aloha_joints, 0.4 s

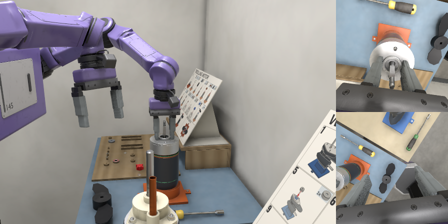R joints 123 46 77 121 -37 -113 -31, 413 -146 335, 13 -11 -98, -63 -77 0, 94. L joints 118 11 49 78 105 79 -53, 559 61 217, 0 0 -100, -98 -18 0, 40. Torso joints 745. Base. Camera 598 -827 535, -3 97 -26, 100 3 0
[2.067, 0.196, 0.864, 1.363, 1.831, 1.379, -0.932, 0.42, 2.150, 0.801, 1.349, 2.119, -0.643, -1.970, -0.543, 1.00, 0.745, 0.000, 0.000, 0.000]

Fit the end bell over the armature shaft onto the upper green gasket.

[2.056, 0.195, 0.862, 1.365, 1.827, 1.367, -0.924, 0.00, 2.150, 0.801, 1.349, 2.119, -0.644, -1.969, -0.544, 1.00, 0.746, 0.000, 0.000, 0.000]
